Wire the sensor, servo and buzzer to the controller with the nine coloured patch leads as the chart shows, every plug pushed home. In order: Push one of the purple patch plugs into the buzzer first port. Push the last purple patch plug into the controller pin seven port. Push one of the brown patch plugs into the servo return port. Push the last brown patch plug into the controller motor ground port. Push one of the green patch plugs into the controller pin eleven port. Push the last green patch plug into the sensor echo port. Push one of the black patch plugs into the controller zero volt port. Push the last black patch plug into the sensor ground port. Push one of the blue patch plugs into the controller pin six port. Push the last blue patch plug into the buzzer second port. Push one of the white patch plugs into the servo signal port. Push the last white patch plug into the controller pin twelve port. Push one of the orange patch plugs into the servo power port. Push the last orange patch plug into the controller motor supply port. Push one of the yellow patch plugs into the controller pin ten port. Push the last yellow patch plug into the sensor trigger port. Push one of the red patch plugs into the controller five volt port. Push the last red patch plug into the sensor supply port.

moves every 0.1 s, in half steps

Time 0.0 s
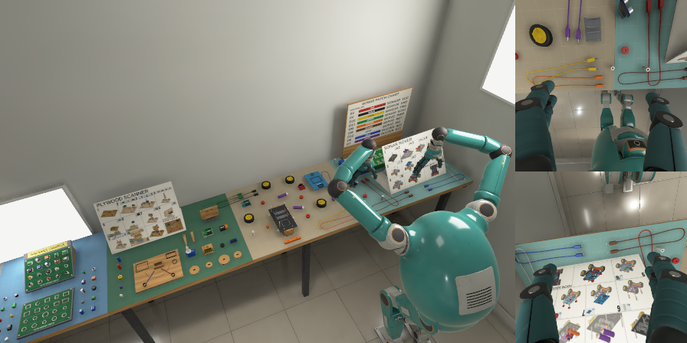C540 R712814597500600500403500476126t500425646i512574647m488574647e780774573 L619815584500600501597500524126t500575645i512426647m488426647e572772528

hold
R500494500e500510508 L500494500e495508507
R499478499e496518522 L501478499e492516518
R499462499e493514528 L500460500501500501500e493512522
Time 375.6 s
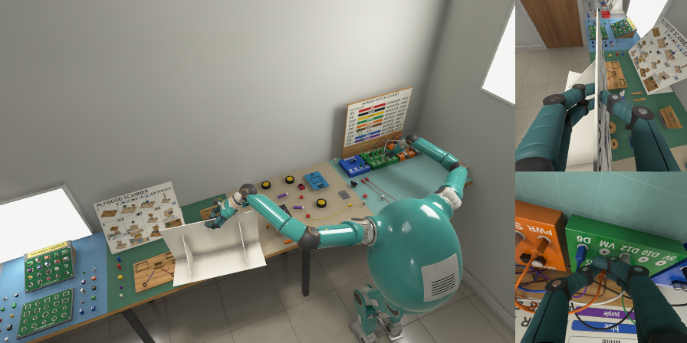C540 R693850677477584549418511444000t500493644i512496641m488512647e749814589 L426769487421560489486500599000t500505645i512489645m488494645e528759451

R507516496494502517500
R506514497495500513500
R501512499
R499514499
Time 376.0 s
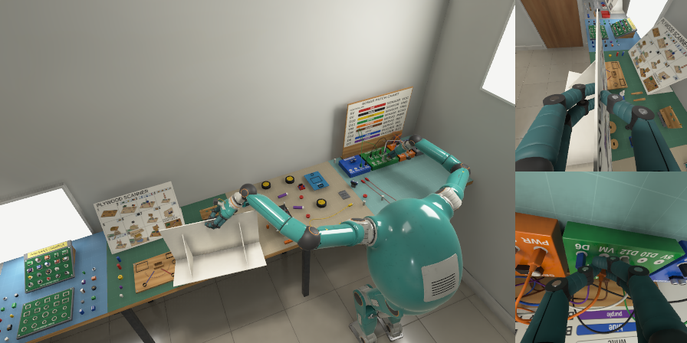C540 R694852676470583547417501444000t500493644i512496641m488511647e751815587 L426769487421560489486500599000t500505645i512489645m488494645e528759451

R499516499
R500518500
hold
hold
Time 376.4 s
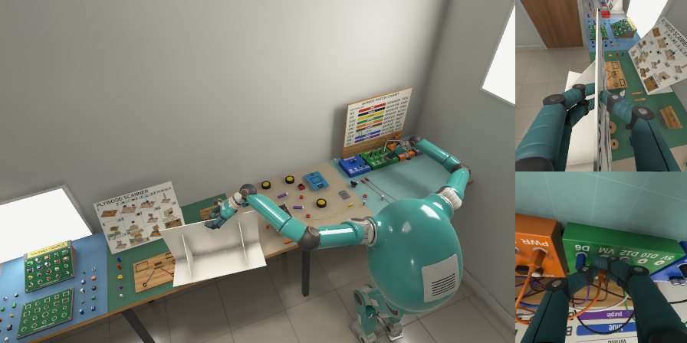C540 R694852676469582548417501444000t500493644i512496641m488511646e751815587 L426769487421560489486500599000t500505645i512489645m488494645e528759451

R499506499m500466478
R499498499
R499490501
R499484501
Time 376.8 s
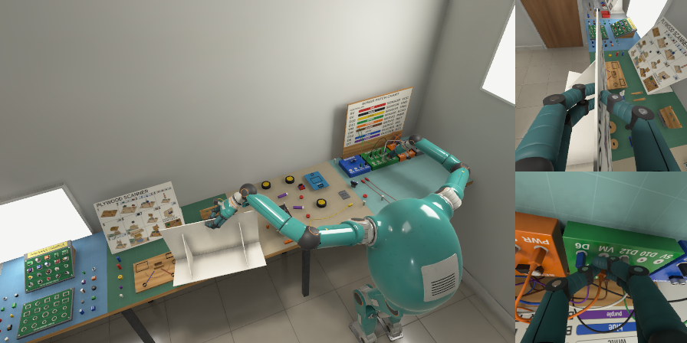C540 R694852676470583547417501444000t500492644i512496641m488511646e751815587 L426769487421560489486500599000t500505645i512489645m488494645e528759451

R499486499
hold
hold
hold
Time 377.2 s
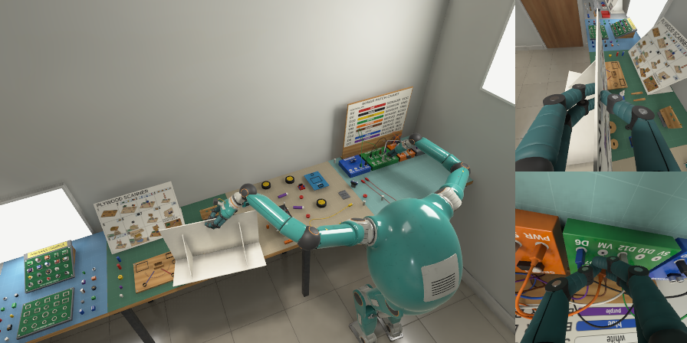C540 R693850676470583547417501444000t500492644i512496641m488511646e751814587 L426769487421560489486500599000t500505645i512489645m488494645e528759451

R499504501504500486500
R497508503507500472500
R494508503507500472500
R496506501504500480500
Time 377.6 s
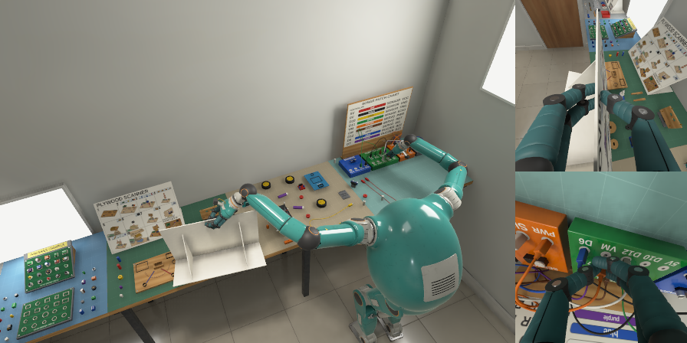C540 R693851677482585550418515444000t500492644i512496641m488511646e749813589 L426769487421560489486500599000t500505645i512489645m488494645e528759451

R499506501
R501508501
R503510500500500500500
hold
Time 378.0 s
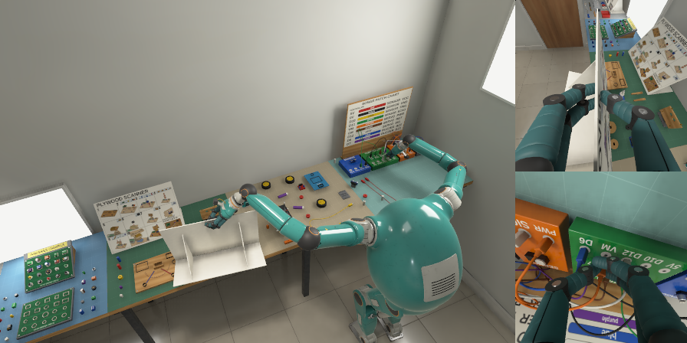C540 R693851677485585551419519444000t500492644i512496641m488511646e748813590 L426769487421560489486500599000t500505645i512489645m488494645e528759451

R503510500
R501508501
hold
hold
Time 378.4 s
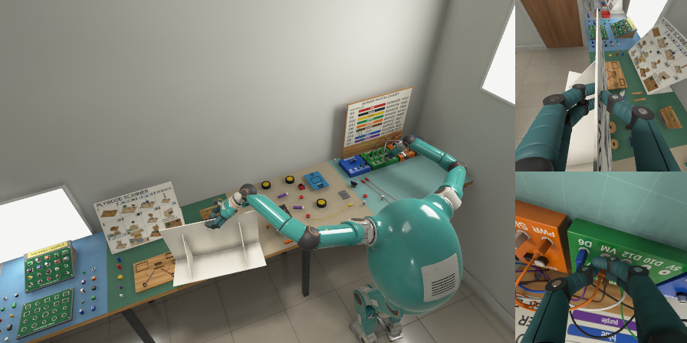C540 R693852677485585550419519444000t500492644i512496641m488511646e748814590 L426769487421560489486500599000t500505645i512489645m488494645e528759451

R501512501
R503520503
R504528502
R504530502
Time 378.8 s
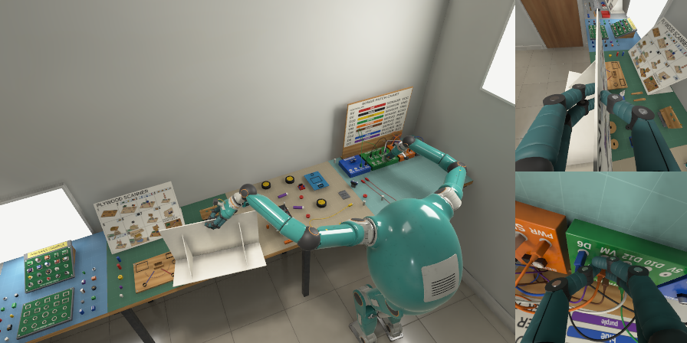C540 R693853677485584551419519444000t500492644i512496641m488511646e748814590 L426769487421561489486500599000t500505645i512489645m488494645e528759451

R504536502
R506542503t500529480m500473487
R506536503
hold
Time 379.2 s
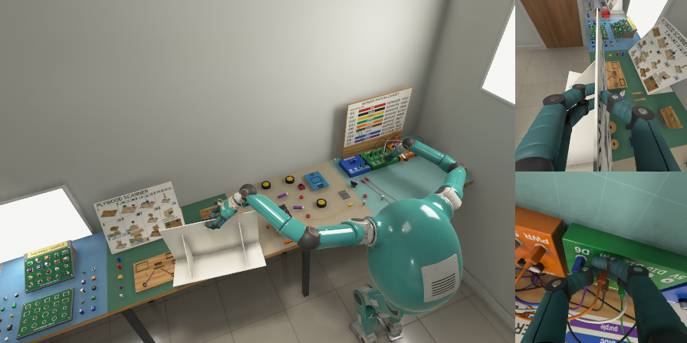C540 R693856677485584552419519444000t500493643i512495641m488512646e748816589 L425769487421561489486500599000t500505645i512489645m488494645e528759451

hold
hold
hold
hold
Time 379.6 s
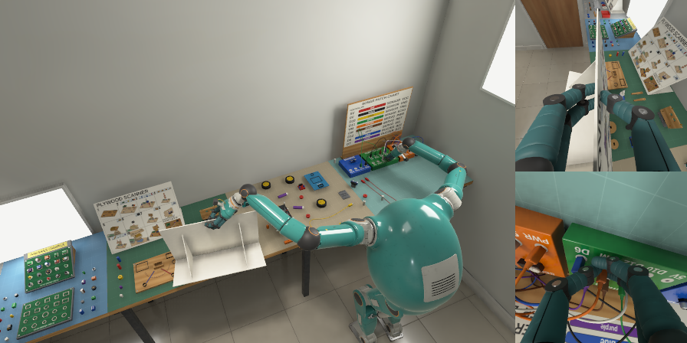C540 R693856677484584552419519444000t500494643i512495641m488512646e748816589 L425769487421561489486500599000t500505645i512489645m488494645e528759451

R504514502
R504508502
R503506500t500527482i500489493m500470485
hold
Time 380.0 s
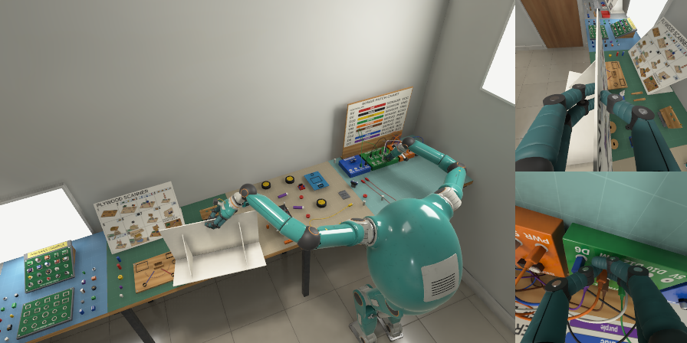C540 R693856677485585551419519444000t500494643i512496641m488512647e748815589 L426769487421560489486500599000t500505645i512489645m488494645e528759451

hold
R504496502
R504484502
R504474502
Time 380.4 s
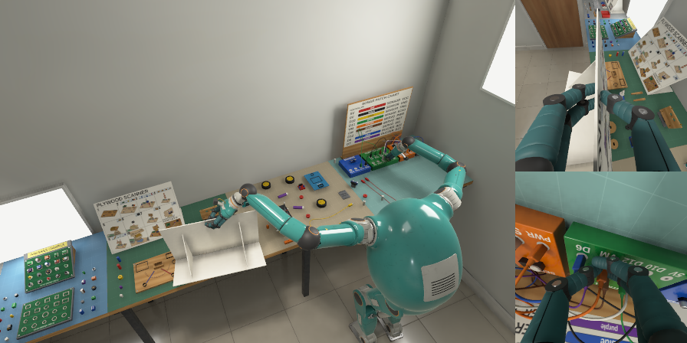C540 R693855677485585550419519444000t500494643i512496641m488513647e748815590 L426769487421560489486500599000t500505645i512489645m488494645e528759451

R503468500
R503470500
R500474500t500526483m500469483
R500484500
